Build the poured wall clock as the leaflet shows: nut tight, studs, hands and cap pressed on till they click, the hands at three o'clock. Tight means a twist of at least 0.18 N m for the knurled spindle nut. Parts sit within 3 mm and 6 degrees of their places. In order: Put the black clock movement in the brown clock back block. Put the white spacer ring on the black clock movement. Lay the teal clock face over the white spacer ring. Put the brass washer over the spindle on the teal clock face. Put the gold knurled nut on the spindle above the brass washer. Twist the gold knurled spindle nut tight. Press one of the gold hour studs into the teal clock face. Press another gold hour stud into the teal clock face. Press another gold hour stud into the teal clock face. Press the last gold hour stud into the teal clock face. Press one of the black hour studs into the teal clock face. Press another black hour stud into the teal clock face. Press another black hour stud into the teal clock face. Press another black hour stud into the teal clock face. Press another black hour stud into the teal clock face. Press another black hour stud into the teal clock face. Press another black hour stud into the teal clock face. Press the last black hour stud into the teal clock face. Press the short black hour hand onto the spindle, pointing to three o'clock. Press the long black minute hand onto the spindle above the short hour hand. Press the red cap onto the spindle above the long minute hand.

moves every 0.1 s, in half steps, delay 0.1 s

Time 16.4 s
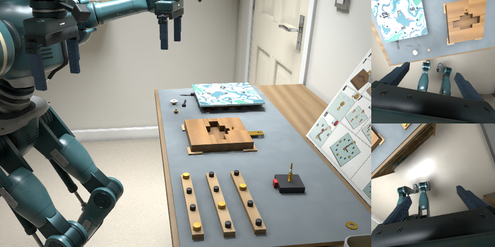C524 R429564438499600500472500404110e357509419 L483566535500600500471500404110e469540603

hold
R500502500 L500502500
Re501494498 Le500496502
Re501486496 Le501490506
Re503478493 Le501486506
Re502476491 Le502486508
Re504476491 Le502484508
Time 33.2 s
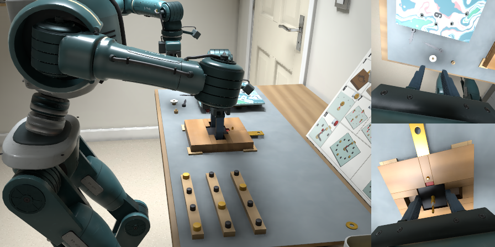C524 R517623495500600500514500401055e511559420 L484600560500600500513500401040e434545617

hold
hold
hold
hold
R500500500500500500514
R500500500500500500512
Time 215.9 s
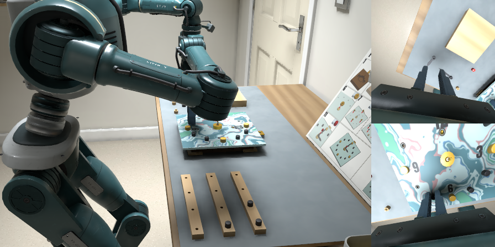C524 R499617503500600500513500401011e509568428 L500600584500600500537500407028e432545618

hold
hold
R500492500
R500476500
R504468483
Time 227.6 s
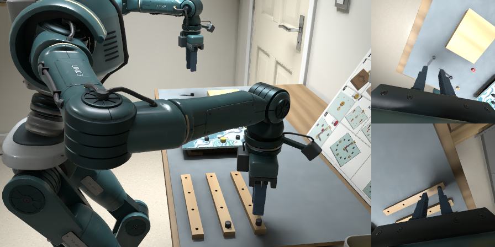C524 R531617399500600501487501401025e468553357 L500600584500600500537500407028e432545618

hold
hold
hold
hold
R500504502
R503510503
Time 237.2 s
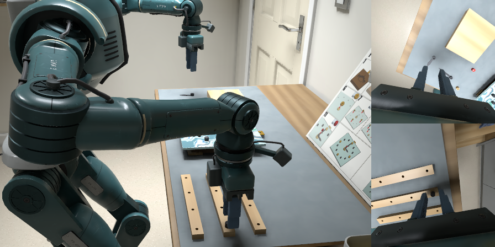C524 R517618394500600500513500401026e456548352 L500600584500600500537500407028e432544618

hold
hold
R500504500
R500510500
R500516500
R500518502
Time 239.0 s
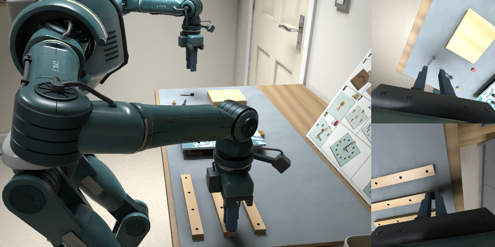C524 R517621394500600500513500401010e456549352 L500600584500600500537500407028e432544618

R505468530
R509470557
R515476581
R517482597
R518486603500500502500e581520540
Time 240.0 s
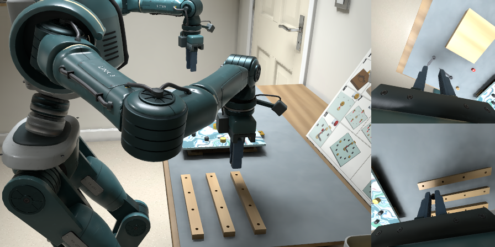C524 R524611439500600500513500401010e489558372 L500600584500600500537500407028e432545618

R516496603
R516496603
R518498603
R518498605
R517500605
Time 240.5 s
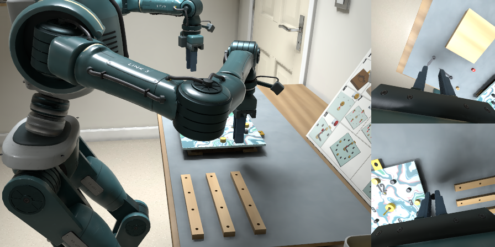C524 R528610464500600500513500401010e502560391 L500599584500600500537500407028e432545618

R516500603
R518502603
R518504603
R518506603
R517508597
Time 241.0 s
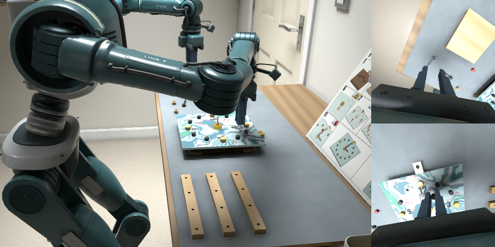C524 R533611492500600500513500401010e511560418 L500600584500600500537500407028e432545618

R512512575
R508514552
R506510525
hold
hold
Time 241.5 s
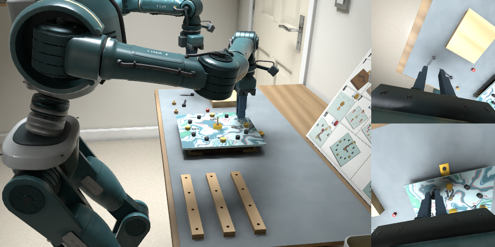C524 R535613507500600500513500401010e511560436 L500600584500600500537500407028e432545618

hold
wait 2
R500502500
R500504502
R499508502
R500510500
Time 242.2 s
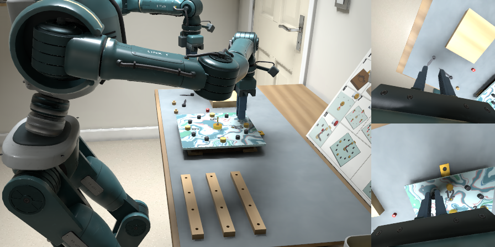C524 R535614508500600500513500401010e511560436 L500600584500600500537500407028e432545618

R500512498
R500512500
R500510500
R500510500
R500514500
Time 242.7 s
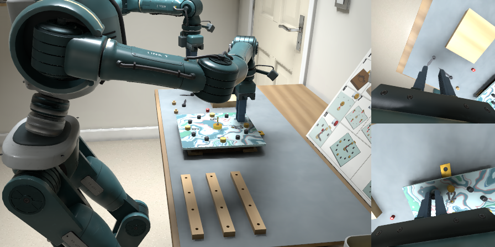C524 R535617507500600500513500401010e510562436 L500599584500600500537500407028e432545618

R500516500
R500500500
hold
hold
hold
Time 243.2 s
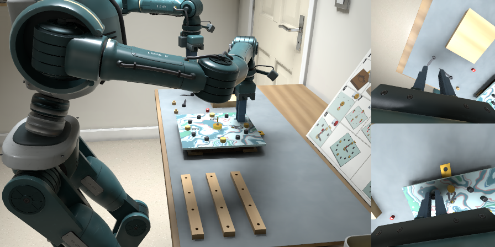C524 R535617507500600500513500401010e510562436 L500600584500600500537500407028e432545618

hold
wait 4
R500500500500502500514
R500500500500502500511
hold
hold
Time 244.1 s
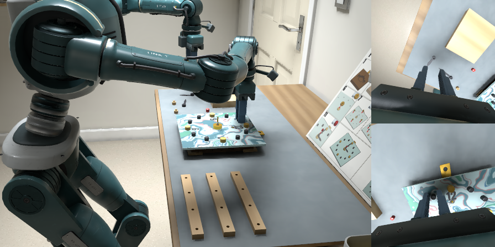C524 R535617507500600500512500401023e510562436 L500600584500600500537500407028e432545618

R500490500 L500510500
R500474500 L502530500
R496464484 L502556501
R486466456 L502582501
R477472429 L502584501
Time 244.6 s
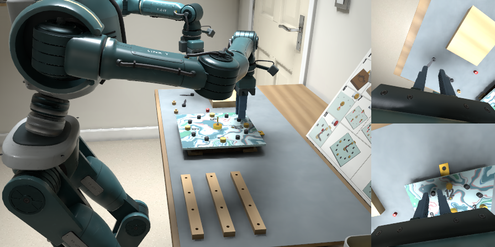C524 R535612506500600500512500401021e511559435 L500606584500600500537500407028e433546617

R471476410 L504566499
R466480399 L502540500
R465484395 L500518500
R465488395
R465488395
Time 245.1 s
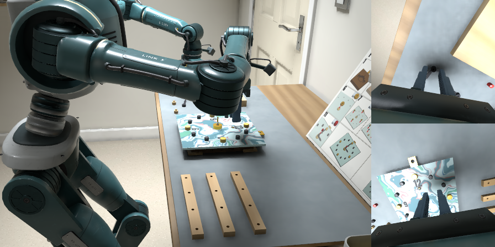C524 R527606482501600500512500401021e510558409 L501621584500600500537500407028e435549617

R467488395
R465490395
R465490395
R465490395
R465492397
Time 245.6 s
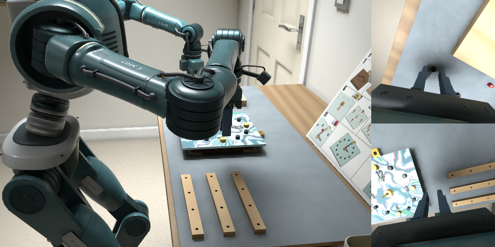C524 R518603454501600501512500401021e498556382 L501621584500600499537499407028e435549617

R467492397
R470494408
R478496431
R486496458
R493498481
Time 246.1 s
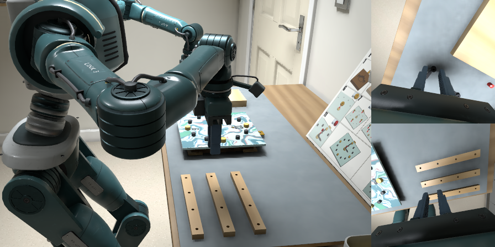C524 R510601430500600501512501401021e477552362 L501621584500600500537499407028e435549617

hold
hold
hold
L504500499500504500500
L506502499
L504506499500502500500
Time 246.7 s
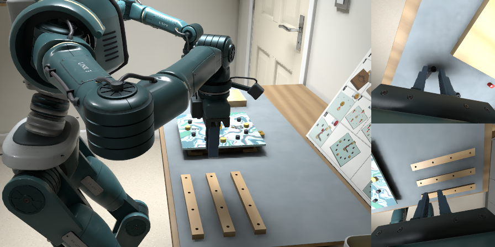C524 R509600427500600500512500401021e475551360 L501621584500600500536499407028e435549617

L502512500
L500512500
L500512498
L500512500
L500512500
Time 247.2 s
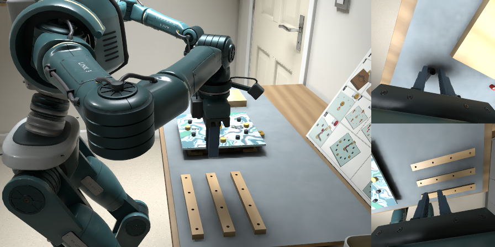C524 R509600427500600500512500401021e475551360 L502624583500600499536499407028e436550617

L500510500
L500500500
hold
hold
hold
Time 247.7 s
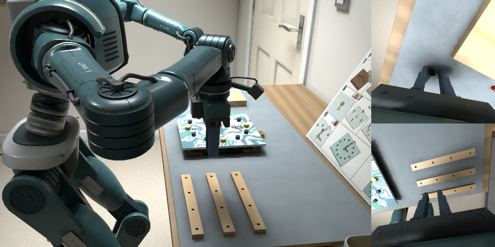C524 R509600427500600500512500401021e475552360 L502625583500600499536499407028e437550617

hold
hold
hold
L502498500500502500481
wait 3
L500498502
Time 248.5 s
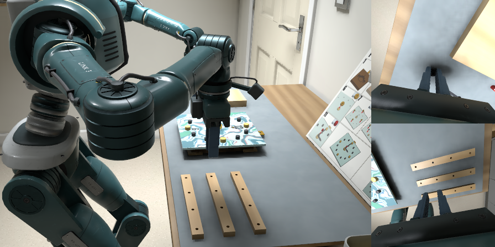C524 R509600427500600500512500401021e475551360 L502624583500600499535499406013e437550617

L500488502502498500496
L501478496502496500500
L505470470500484500500
L511466442498468500500
L516466412500452500500
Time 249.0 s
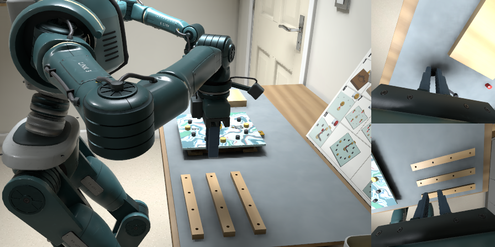C524 R509600427500600500512500401021e475551360 L503620581501600500540500408012e437549617

L519468391500440500500
L521472382500436500500
L521474380498434500500e597502457
L521476380500432500500
L521478380500432498500
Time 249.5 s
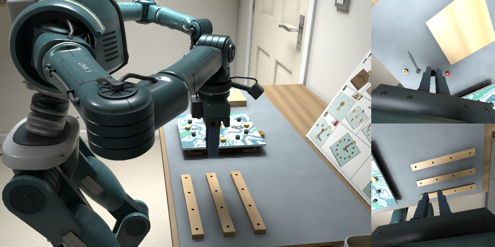C524 R509600427500600500512500401021e475552360 L507612553500600500581500441012e458551609

L522480378498432499500
L523480380498432499500
L521482380500432500500
L521486380500432500500
L521490382500434498500e565498402
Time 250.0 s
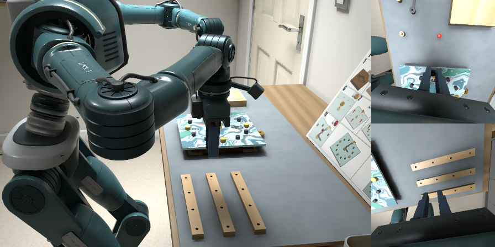C524 R509600427500600500512500401021e475552360 L513606520500600500600500501012e483552589

L520494393500440498500e552494408
L514502419500454498500e534500428
L508508447498470499500e518508455
L504506474498484499500
hold
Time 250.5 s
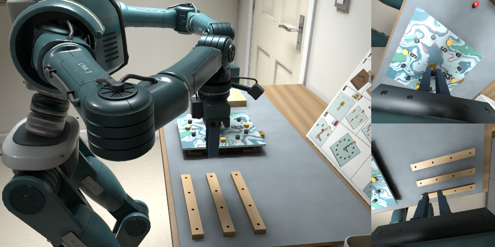C524 R509600427500600500512500401021e475552360 L517606494500600500588500548012e496553567

hold
L500502502
hold
hold
hold
